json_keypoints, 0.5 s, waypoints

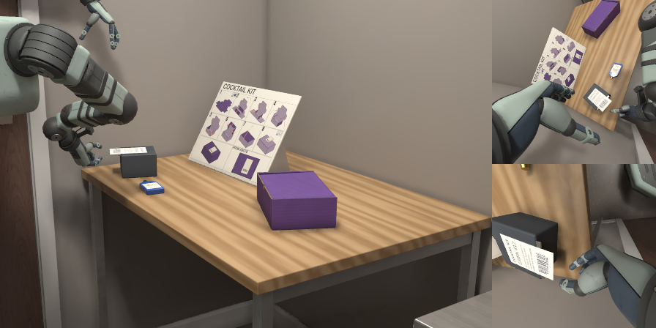R 501 100 834, 99 11 -5, -5 -1 -100, 13, tips 12 22 104, 12 58 105, 6 36 63, -9 34 55. L 511 90 1180, -22 19 -96, -63 72 29, 81, tips 13 8 104, 18 -87 105, 3 -88 105, -10 -88 102. Base. Camera -888 -1366 1307, 81 53 -25, 55 -84 1
{"right": {"points": [381.5, 86.5, 839.7, 501.5, 99.7, 850.0, 499.9, 99.3, 817.3], "thumb": [12.5, 21.6, 104.3], "index": [12.5, 57.6, 105.2], "middle": [5.6, 36.4, 62.7], "ring": [-8.6, 33.9, 55.5]}, "left": {"points": [537.3, 66.9, 1294.3, 479.0, 126.1, 1194.2, 542.1, 53.4, 1165.0], "thumb": [12.8, 8.5, 103.7], "index": [17.6, -87.0, 105.0], "middle": [3.5, -87.7, 105.2], "ring": [-10.4, -88.3, 102.0]}, "base": [0.0, 0.0, 0.000]}

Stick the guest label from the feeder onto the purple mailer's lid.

{"right": {"points": [406.6, 59.8, 837.5, 526.2, 72.7, 841.4, 525.3, 72.4, 821.4], "thumb": [12.6, 26.1, 104.2], "index": [12.6, 52.4, 105.2], "middle": [4.6, 36.4, 62.7], "ring": [-7.6, 33.9, 55.5]}, "left": {"points": [537.8, 65.8, 1294.1, 479.5, 125.2, 1194.1, 542.5, 52.5, 1164.8], "thumb": [12.7, 8.8, 104.7], "index": [17.6, -87.7, 105.0], "ring": [-10.4, -88.8, 102.0]}, "base": [0.0, -0.2, 0.000]}
